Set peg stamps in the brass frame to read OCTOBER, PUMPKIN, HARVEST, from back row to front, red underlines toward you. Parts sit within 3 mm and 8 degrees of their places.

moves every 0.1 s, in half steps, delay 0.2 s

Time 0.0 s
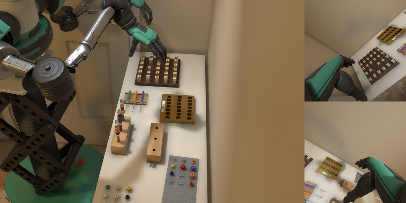C541 R495679515500600500598500480096t515488623i521606624m504606625r487607622l472604602e432652447 L481702617500600499402500520096t515512623i521394624m504394625r487393622l472396602e397710637

hold
Lm500502500
Li498500500m500519499r500511501l500502501
Li496500500m500544485r500542494l502524507
Li495500500m502555462r502564467l506554496
Lm502542456r503551448l507561468
Li498500500m502518469r502524456l504538454
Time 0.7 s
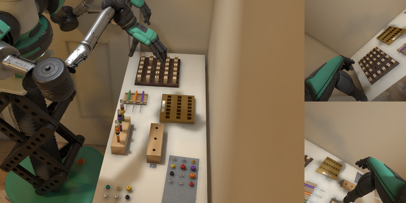C541 R495679515500600500598500480096t515488623i521606624m504606625r487607622l472604602e432652447 L481702616500600499402500520081t515512623i517394624m504438610r488437614l474422609e397710637

Lr501504479l502512463
Lm500501494l500500483
Lm500500495r500499495l501500494
B501496498
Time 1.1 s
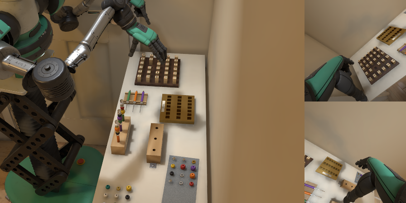C541 R495679515500600500598500480096t515488623i521606624m504606625r487607622l472604602e432652447 L481702616500600499402500520072t515512623i516395624m506456578r490461571l479461562e397710637

Lr500500498 B504484493
Lr500500499 B508469487
L500496488 B511455481
B513446477
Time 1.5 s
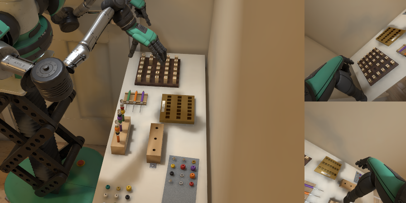C541 R495679509500600499598499478096t515488623i521606624m504606625r487607622l472604602e431652440 L482703611500600498402500521072t515512623i516395624m506456574r490460567l479461559e399710630

B514442475
B513444476
B511453480
B508465485
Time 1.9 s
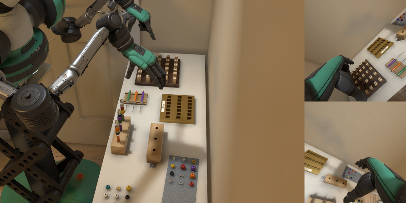C541 R493680474500600501596500472096t515488623i521606624m504606625r487607622l472604602e424652412 L488702577499600500404499528072t515512623i516394624m506456574r490460566l479461559e406710605

B505481491
hold
hold
hold
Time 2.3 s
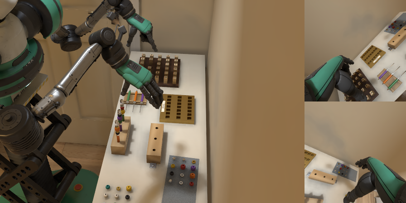C541 R491680460500600501595500469096t515488623i521606624m504606625r487607622l472604602e421652401 L489702563500600500405499531072t515512623i516394624m506456574r490460566l479461559e408710594

R499498502
hold
hold
hold
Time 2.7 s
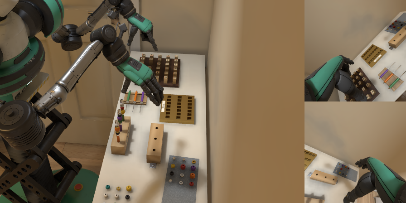C541 R491679462500600500595500469096t515488623i521606624m504606625r487607622l472604602e421652401 L489702565499600499405500531072t515512623i516394624m506456574r490460566l479461559e408710594

hold
hold
hold
R490492486 L502500508t500497501i500502501
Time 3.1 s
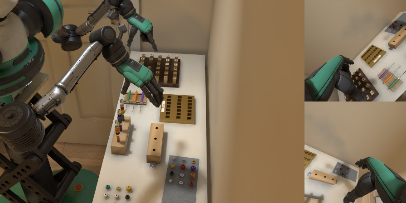C541 R492679462500600500595500469096t515488623i521606624m504606625r487607622l472604602e421652401 L489702565499600499405500531072t515512623i516394624m506456574r490460566l479461559e408710594

R478484472 L504502519t500492501i500508501
R461470454 L508506540500498500500t500489501i500511501
R446458440 L513510558500496500500t500488501i500512501
R438452430 L516514572500494500500t500488500i500512500
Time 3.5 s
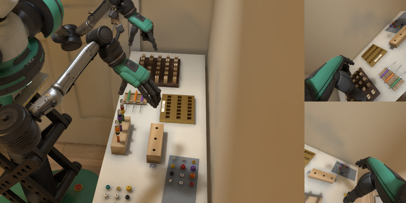C541 R487677457500600500595500469096t515488623i521606624m504606625r487607622l472604602e417651397 L490703569499600499405500530060t515505624i516403625m506456574r490460566l479461559e407710594

R436452425 L519516578501492498500t500488500i500513500
R436452425 L518520580501490498500t500489500i500512500
R436450425 L518522580501488498500t500488500i500512500
R436450425 L518528580502486501500t500490500i500512500
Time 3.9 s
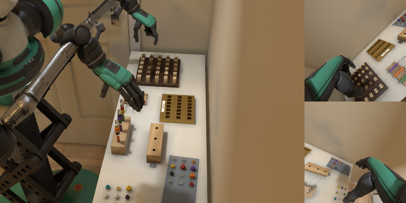C541 R474667442501600500595499469096t515488623i521606624m504606625r487607622l472604602e404649385 L494706584500600499403500525038t515490625i516418625m506456574r490460566l479461559e405709595

R436450425 L519532578503486499500t500491500i500512500
R438450426 L518538573503486499500t500491500i500505500
R437452427 L516546569501486498500t500491500i499505500
R435452426 L514554561501490498500t500497499i500505499
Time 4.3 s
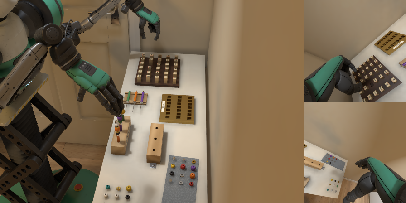C541 R461657427501600500595499469096t515488623i521606624m504606625r487607622l472604602e388647377 L498713600500600500401500516020t515479625i516431626m506456574r490460566l479461559e404709596

R436452425 L511558550501492498500t501486496i502518495m500500498r500500497l500499498
R438450426501500503500 L508556533t500499500i500501500m501500500r500500499l500499500
R440452427 L504550519502496501500t501489498i501508498m500500499r500500499l500500499
R442454430 L502538508t499505502i498492503m500500501r500500501l500500502
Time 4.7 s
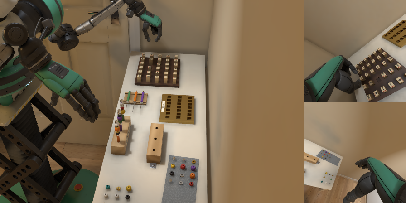C541 R448647412501600500595499469096t515488623i521606624m504606625r487607622l472604602e371645373 L500724610500600500401500510004t516468623i517443623m506456573r490460565l479461558e403710595

R447460438 L501522503t500503501i499495501r500500501l500500501
R461470457 L500510500t499505501
R477482473
R490492486
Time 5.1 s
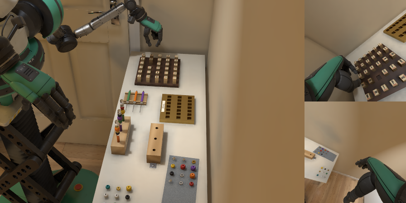C541 R437639400500600500595500469096t515488623i521606624m504606625r487607622l472604602e359645373 L500730611500600500400500509010t515471624i515436625m506456574r490460566l479461559e402711594

hold
hold
hold
hold
L512502496
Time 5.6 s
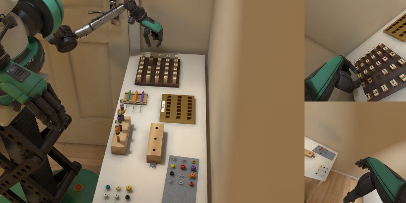C541 R436638398500600500595500469096t515488623i521606624m504606625r487607622l472604602e358645373 L500730611500600500400500509011t515471624i515435625m506456574r490460566l479461559e402711594

L529506492
L553516484
L570526478
L568538479
L553544484499498497500
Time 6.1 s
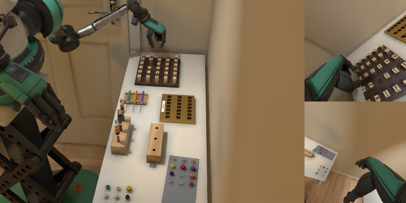C541 R436638398500600500595500469096t515488623i521606624m504606625r487607622l472604602e358645373 L508733609499600500400499509011t515471624i515435625m506456574r490460566l479461559e409710594

L530540490
L512530496
L503516499
hold
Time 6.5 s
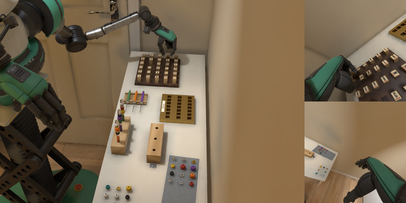C541 R436638398500600500595500469096t515488623i521606624m504606625r487607622l472604602e358645373 L517741606500600500400500509011t515471624i515435625m506456574r490460566l479461559e413710592

hold
hold
L498508499500502500500
L498516499
L498520499
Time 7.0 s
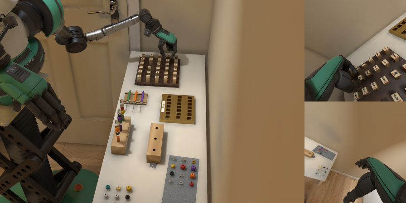C541 R436638398500600500595500469096t515488623i521606624m504606625r487607622l472604602e358645373 L517742606500600500400500509011t515471624i515435625m506456574r490460566l479461559e413710592

L500520500
L500518500
L500514500
L499508502
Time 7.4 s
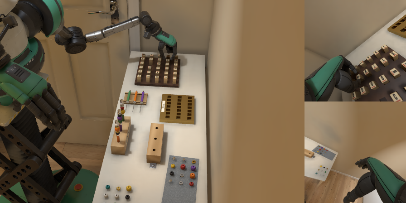C541 R436638398500600500595500469096t515488623i521606624m504606625r487607622l472604602e358645373 L517746606500600500400500510011t515471624i515435625m506456574r490460566l479461559e413711591

hold
L500502500
hold
L500500500
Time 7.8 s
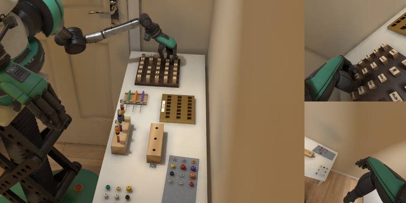C541 R436638398500600500595500469096t515488623i521606624m504606625r487607622l472604602e358645373 L517748606500600500400500510011t515471624i515435625m506456574r490460566l479461559e413711591

hold
Lt500498500i500501500
Lt500495500i500504500
hold
Lt500496500i500504500
Lt500496500i500504500
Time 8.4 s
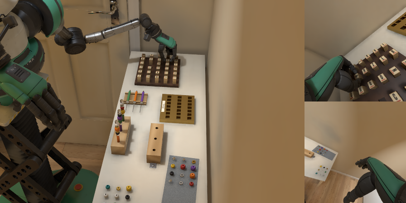C541 R436638398500600500595500469096t515488623i521606624m504606625r487607622l472604602e358645373 L517748606500600500400500510006t515468624i515438625m506456574r490460566l479461559e413711591

Lt500498499i500503499
Lt501492497i502508497m500500498r500500498l500500498
Lt501487495i502513495m500500497r500500497l501500497
L500498500i502512496m500500497
L500490500m500500497r500500497l501499497
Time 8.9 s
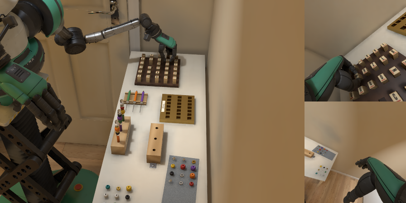C541 R436638398500600500595500469096t515488623i521606624m504606625r487607622l472604602e358645373 L517748606500600500400500510003t515466624i516440625m506456573r490460564l479461558e413711591

L500478500m500500497r500500497
L500460500m500500497l500500498
L500448500500498500500m500500497r500500497l500500498
L500458500500482500500
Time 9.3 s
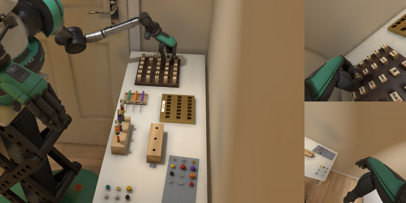C541 R436638398500600500595500469096t515488623i521606624m504606625r487607622l472604602e358645373 L517744606500600500400500509003t515466623i516440625m506456569r490460561l479460555e413711591

L498476499500462500500i502512496m500500497r500499497l500499498
L498492499500446500500
L500496500500436500500m500500497r500499498l500499498
L500500500500432500500
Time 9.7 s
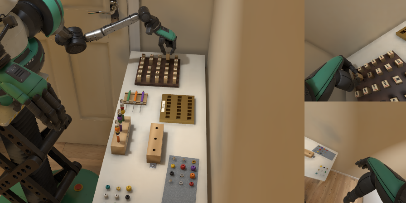C541 R436638398500600500595500469096t515488623i521606624m504606625r487607622l472604602e358645373 L517738606500600500401500486003t515466623i516440625m507456566r490459558l478459553e413712589

L500500500500432500500
L500502500500434500500t502488497m500499498r499499499l500499499
L500500500500432500500
L500500500499432502500
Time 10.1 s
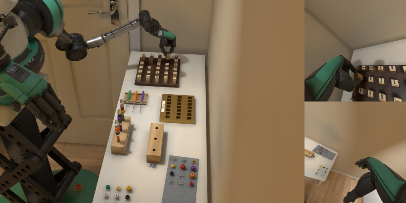C541 R436638398500600500595500469096t515488623i521606624m504606625r487607622l472604602e358645373 L517738606501600500418500443003t515466623i516440625m507456563r490459557l478458551e416716581

L498500499499432502500r500498499
L498502499501432503500
L500502500502434501500
L500502500502438501500
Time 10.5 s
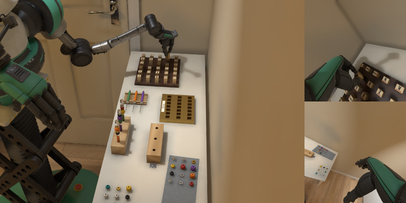C541 R436638398500600500595500469096t515488623i521606624m504606625r487607622l472604602e358645373 L517738606500600500454500411003t516466624i516440625m507455562r490457556l478458551e424716573

L500502500500444500500
L500500500500466500500
hold
L500498500501498503500
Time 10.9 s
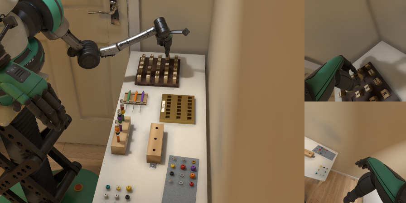C541 R436638398500600500595500469096t515488623i521606624m504606625r487607622l472604602e358645373 L517738606501600500490500401003t516466624i516440625m507455562r490457555l478458551e432714568

hold
L500500500500500500500
hold
L500508500
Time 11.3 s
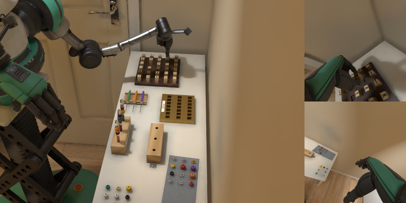C541 R436638398500600500595500469096t515488623i521606624m504606625r487607622l472604602e358645373 L517738606500600500491500400003t516466624i516440625m507455562r490457555l478458551e433713567

L503514499
L503526499
L501534498
L500532500
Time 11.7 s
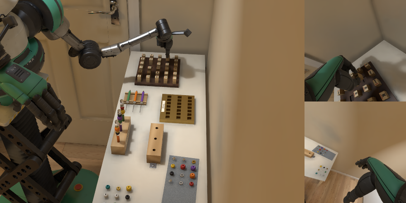C541 R436638398500600500595500469096t515488623i521606624m504606625r487607622l472604602e358645373 L517741606500600500491500400003t516466624i516440625m507455562r490457555l478458551e433714567

L500524500
L500516500
L500514500
hold
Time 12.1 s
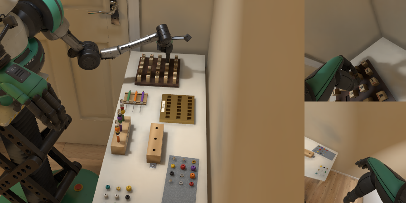C541 R436638398500600500595500469096t515488623i521606624m504606625r487607622l472604602e358645373 L517746606500600500491500400003t516466624i516440625m507455562r490457555l478458551e431714567

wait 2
L498500499t501491497i501509497
Lt500497499i500503499
Lt500501500i500499500
L500498500t500501500i500499500
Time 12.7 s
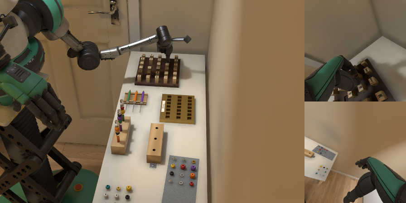C541 R436638398500600500595500469096t515488623i521606624m504606625r487607622l472604602e358645373 L517747606500600500491500400004t515466624i516440625m507455562r490457555l478458551e431715566

L500486500t500502500i500498500
L500472500500504500500t500502500i500498500
L500472500500520500500t500503500i500497500
L500480500500538500500t500504500i500498500m500501503r500502502l500502502
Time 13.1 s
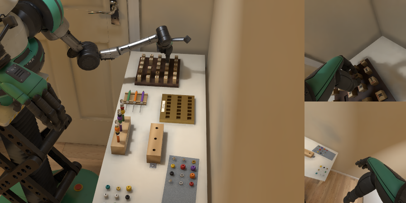C541 R436638398500600500595500469096t515488623i521606624m504606625r487607622l472604602e358645373 L517746606500600500490500400007t515468624i516437625m507455562r490457555l478458551e431714567

L499488502500554500500m500502507r500501504l500501503
L499492502500562500500i500499500m500501508r500502507l501502506
L499496502500566500500m500500507r500501506l500500504
L500498500500568500500i499499500m500500505r500501503l500501502
